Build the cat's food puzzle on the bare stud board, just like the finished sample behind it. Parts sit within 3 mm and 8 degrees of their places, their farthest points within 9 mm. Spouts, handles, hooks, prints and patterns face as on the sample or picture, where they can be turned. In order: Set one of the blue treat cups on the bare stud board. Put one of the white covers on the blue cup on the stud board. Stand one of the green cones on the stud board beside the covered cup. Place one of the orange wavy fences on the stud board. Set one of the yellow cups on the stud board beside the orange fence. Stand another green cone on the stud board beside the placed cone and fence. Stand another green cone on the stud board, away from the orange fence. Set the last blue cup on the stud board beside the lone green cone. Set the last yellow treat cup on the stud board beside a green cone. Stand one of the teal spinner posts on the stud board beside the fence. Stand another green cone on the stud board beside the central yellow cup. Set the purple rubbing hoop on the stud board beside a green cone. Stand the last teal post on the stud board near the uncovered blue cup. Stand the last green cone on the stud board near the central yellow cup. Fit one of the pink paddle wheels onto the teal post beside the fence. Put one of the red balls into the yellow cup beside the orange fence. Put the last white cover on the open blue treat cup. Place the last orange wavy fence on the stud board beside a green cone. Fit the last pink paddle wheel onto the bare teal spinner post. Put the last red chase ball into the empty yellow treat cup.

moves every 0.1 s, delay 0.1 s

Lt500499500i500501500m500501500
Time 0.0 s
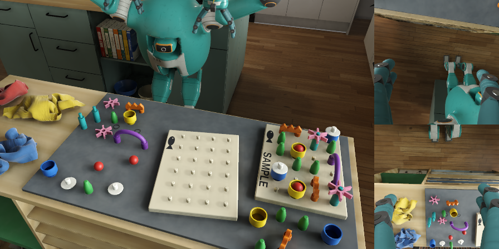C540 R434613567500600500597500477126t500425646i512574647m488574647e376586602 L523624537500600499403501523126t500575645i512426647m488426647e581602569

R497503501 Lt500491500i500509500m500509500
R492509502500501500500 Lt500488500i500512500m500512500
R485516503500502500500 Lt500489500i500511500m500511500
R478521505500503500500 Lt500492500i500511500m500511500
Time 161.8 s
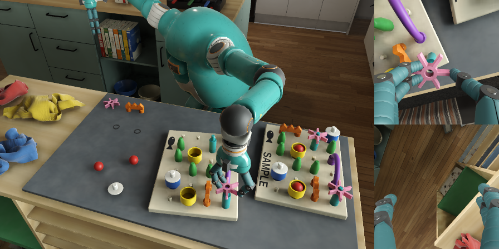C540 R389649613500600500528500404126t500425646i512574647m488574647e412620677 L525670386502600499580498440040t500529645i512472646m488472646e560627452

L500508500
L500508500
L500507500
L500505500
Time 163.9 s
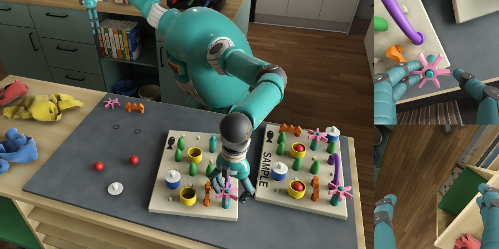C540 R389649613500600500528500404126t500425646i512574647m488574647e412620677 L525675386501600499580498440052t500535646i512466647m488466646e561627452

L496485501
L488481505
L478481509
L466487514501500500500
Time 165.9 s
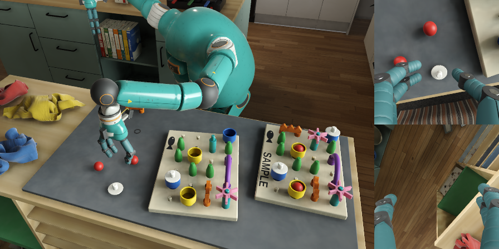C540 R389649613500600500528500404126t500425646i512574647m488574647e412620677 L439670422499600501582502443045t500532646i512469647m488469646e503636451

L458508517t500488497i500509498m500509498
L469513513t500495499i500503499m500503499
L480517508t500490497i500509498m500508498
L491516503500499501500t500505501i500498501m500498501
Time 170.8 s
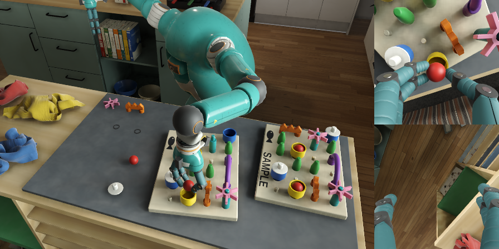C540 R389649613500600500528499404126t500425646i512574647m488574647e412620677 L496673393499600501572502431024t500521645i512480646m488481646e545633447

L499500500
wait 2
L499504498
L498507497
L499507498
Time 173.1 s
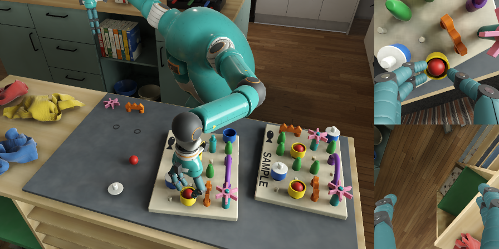C540 R389649613500600500528500404126t500425646i512574647m488574647e412620677 L496677392499600501572502431031t500525645i512477646m488477647e545634446

Li500499500
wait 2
L499493500
L496486501
L489482503500499500500
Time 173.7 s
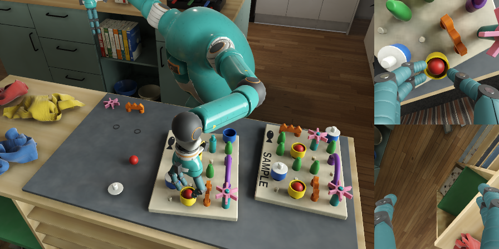C540 R389649613500600500528500404126t500425646i512574647m488574647e412620677 L495675392498600501572502431032t500525645i512476646m488476647e544634446

L481482505501498500500e481493499
L470486508501497500500
L461492511500497500500
L455499512500496500500
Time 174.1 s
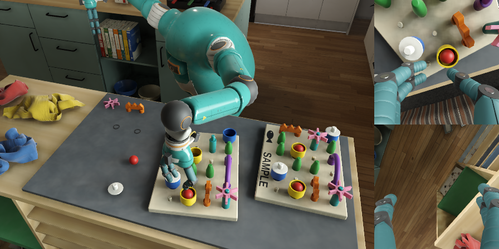C540 R389649613500600500528500404126t500425646i512574647m488574647e412620677 L488668394498600502574503433032t500525645i512476646m488476647e537632446

L453502512500496500500
L453503513500496500500
L454503513500496501500t500497500i500504500m500504500
L454503513500496501500t500496500m500505500
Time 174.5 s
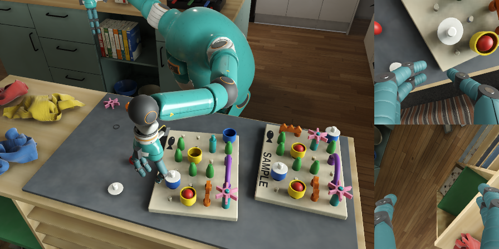C540 R389649613500600500528500404126t500425646i512574647m488574647e412620677 L468668400498600502578502437032t500525645i512476646m488476647e522633446

L454504512500496500500i500504500
L456506511500496500500t500499500i500501500m500501500
L461510510500497501500t500495499i500504499m500504499
L473514507499498501500t500499500i500501500m500502500
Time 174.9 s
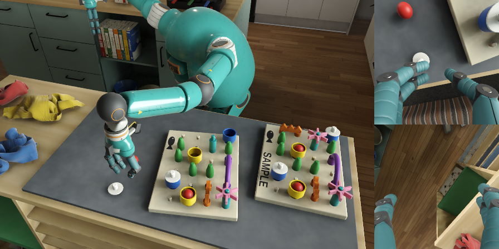C540 R388649613500600500528500404126t500425646i512574647m488574647e412620677 L446671406498600502582503442024t500521645i512480646m488480647e501634452

L483516505499498500500t500495499i500504499m500505499
L492515502500499500500t500500501i500501500m500501500
L497511501t500501501i500499501m500498501
L499505500m500497501
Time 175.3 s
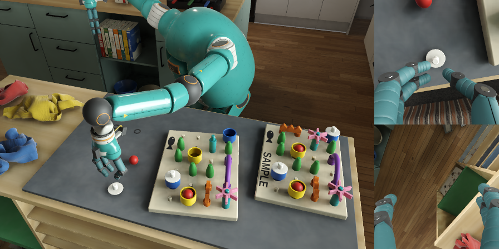C540 R389649613500600500528500404126t500425646i512574647m488574647e412620677 L440677408497600502583503444018t500518645i512483646m488483646e497637453

hold
hold
hold
L501505500
L501511500
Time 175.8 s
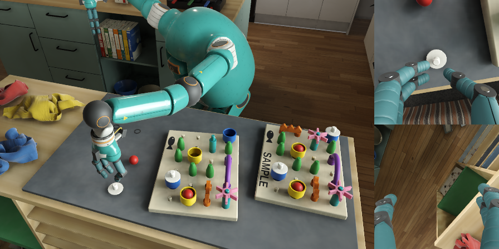C540 R389649613500600500528500404126t500425646i512574647m488574647e412620677 L439678408497600502583504444022t500520645i512481647m488481647e497637453

L500518500
L500521501
L500519501
L500515500t500496500i500505500m500505500
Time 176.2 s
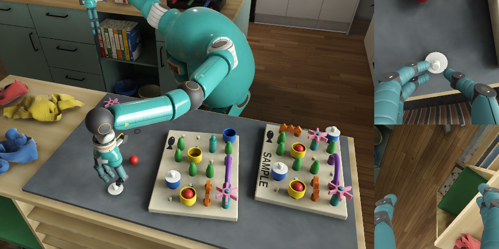C540 R389649613500600500528500404126t500425646i512574647m488574647e412620677 L440685408497600502583503444022t500520645i512481647m488481647e500642451

L500511500t500495500m500506500
L500507501t500495500i500506500m500506500
L500503500t500495500i500506500m500506500
Lt500495500i500506500m500506500
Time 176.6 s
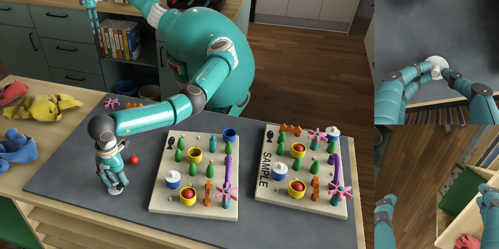C540 R389649613500600500528500404126t500425646i512574647m488574647e412620677 L440689408497600502583504444011t500515645i512486647m488486647e501644451

Lt500498500i500506499m500501499
Li500502499m500503499
Lt500488495i500508496m500511496
Lt500478489i500516493m500518492
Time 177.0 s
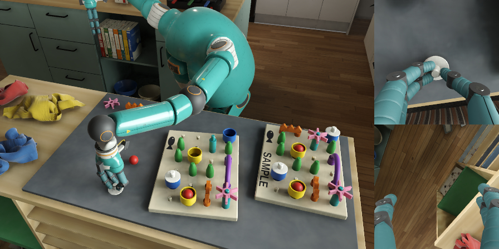C540 R389649613500600500528500404126t500425646i512574647m488574647e412620677 L439689408497600502583504444008t500513646i512490647m488488647e501644451

L500499500t500479489i500515493
L502493501i500516493m500517492e504493499
L505486503500501500500
L514481506500503500500
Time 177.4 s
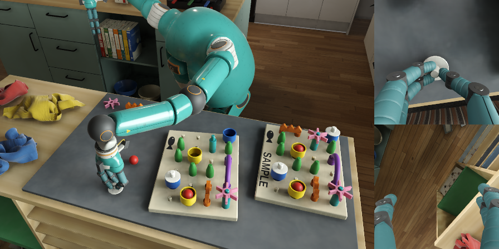C540 R388649613500600500528500404126t500425646i512574647m488574647e412620677 L440688408497600502583504444003t500511645i512491646m488490647e502641450

L524481510500506500500i500515493
L535481513500509500500
L542481517501510500500t500479489i500516493m500518492
L545480519501511500500t500477487i500518491m500520490
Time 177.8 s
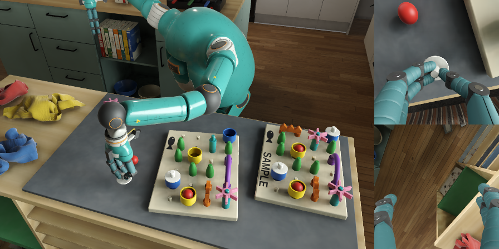C540 R389649613500600500528499404126t500425646i512574647m488574647e412620677 L452679413497600502576503435003t500511645i512491646m488490647e521639445

L546480520501511500500t500475485i500520490m500522489
L547479520501512500500t500473484i500521489m500523488
L548479520501512500500
L548479520501512500500t500474485
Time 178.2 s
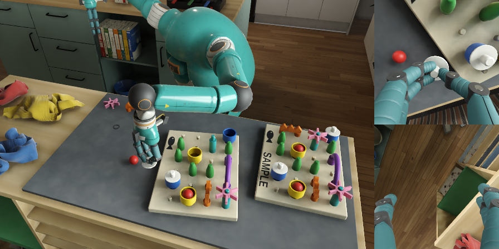C540 R389649613500600500528499404126t500425646i512574647m488574647e412620677 L472671421497600502564503423003t500510644i512491646m488490647e544633446

L546480519501511500500
L541482517501510500500
L534485514501509500500
L525489510501506500500
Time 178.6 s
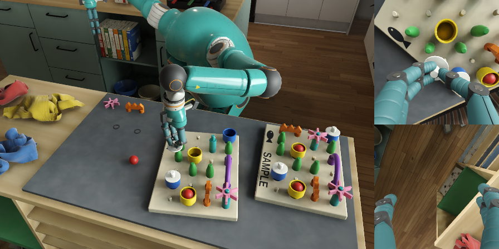C540 R389649613500600500528499404126t500425646i512574647m488574647e412620677 L491663429498600502552503414002t500510644i512492646m488490647e562624453

L517493506501504499500
L508496503
hold
hold
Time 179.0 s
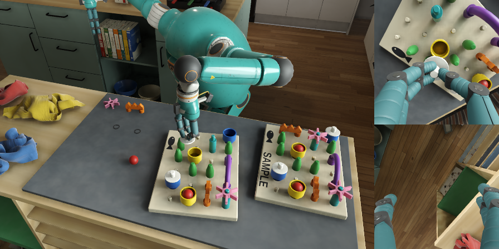C540 R389649613500600500528500404126t500425646i512574647m488574647e412620677 L497660432499600503547503412002t500510644i512492646m488490647e566622456

hold
B497498505
B489493519
B480487535
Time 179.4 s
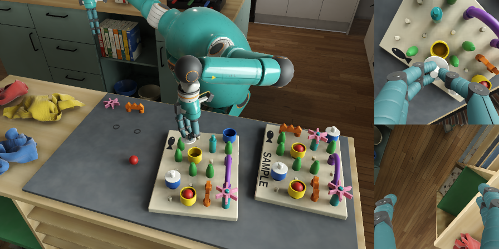C540 R388649612500600500529500404126t500425646i512574647m488574647e412620677 L499661432499600504548504412002t500510644i512492646m488490647e566622456

B475484542
B478486536
B488493519
hold
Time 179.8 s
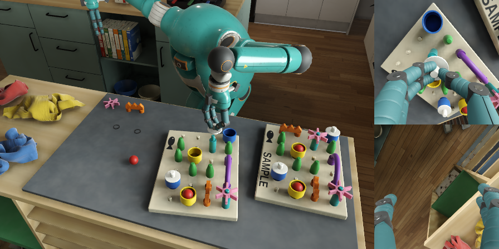C540 R391649610500600499539499408126t500425646i512574647m488574647e406620675 L521660443498600503558503418002t500510644i512492646m488490647e586622474

hold
hold
hold
hold
